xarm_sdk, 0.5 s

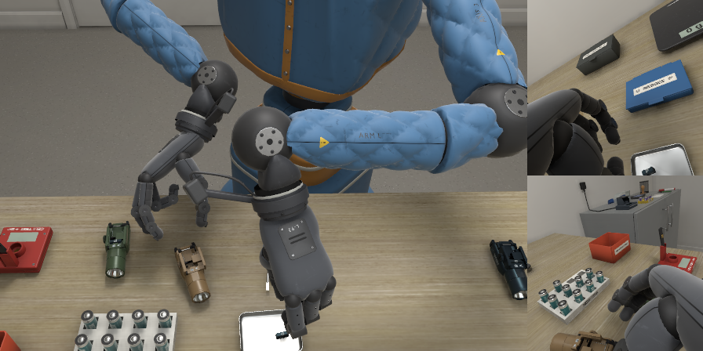R 561 211 817, 32 63 -71, 89 -45 0, 49, tips 17 14 123, 27 80 125, 6 79 125, -13 40 67. L 557 424 833, 0 0 -100, -35 -94 0, 5, tips 17 -31 107, 25 -61 109, 6 -44 75, -13 -40 67. Camera 799 615 1397, -50 -48 -73, -70 72 0
right.set_servo_cartesian([560.9, 210.5, 817.0, -179.9, -44.7, 63.0])
right.set_gripper_position(433)
right.move_thumb(17.0, 14.0, 123.5)
right.move_index(26.5, 79.5, 124.6)
right.move_middle(5.6, 79.4, 124.6)
right.move_ring(-13.1, 40.3, 66.8)
left.set_servo_cartesian([556.8, 424.4, 833.3, -180.0, 0.2, -20.5])
left.set_gripper_position(44)
left.move_thumb(17.3, -31.3, 107.4)
left.move_index(25.3, -61.5, 108.6)
left.move_middle(5.6, -44.0, 75.1)
left.move_ring(-13.1, -40.2, 67.0)

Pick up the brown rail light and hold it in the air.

right.set_servo_cartesian([566.4, 226.7, 789.6, -180.1, -45.1, 63.7])
right.set_gripper_position(434)
right.move_thumb(17.1, 13.8, 123.5)
right.move_index(26.5, 79.2, 124.7)
right.move_middle(5.6, 79.0, 124.7)
right.move_ring(-13.1, 39.9, 67.0)
left.set_gripper_position(45)
left.move_thumb(17.1, -31.8, 107.1)
left.move_index(25.2, -61.7, 108.7)
left.move_middle(5.6, -44.7, 74.9)
left.move_ring(-13.1, -40.3, 66.5)
